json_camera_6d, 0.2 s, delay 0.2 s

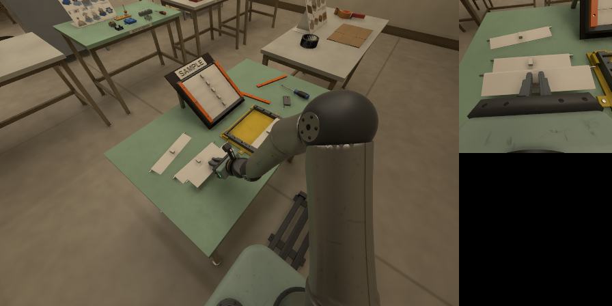R -71 38 774, -66 -9 75, 61 -64 46, 13. Base. Camera 711, 0 -59 -81
{"arm": {"position": [-0.071, 0.038, 0.774], "rotation": [-0.438, -0.764, -0.474, 0.615, -0.639, 0.462], "gripper": 0.013}, "base": [0.000, 0.000, 0.000]}

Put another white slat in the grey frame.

{"arm": {"position": [-0.071, 0.034, 0.770], "rotation": [-0.437, -0.764, -0.475, 0.615, -0.639, 0.462], "gripper": 0.000}, "base": [0.000, 0.000, 0.000]}
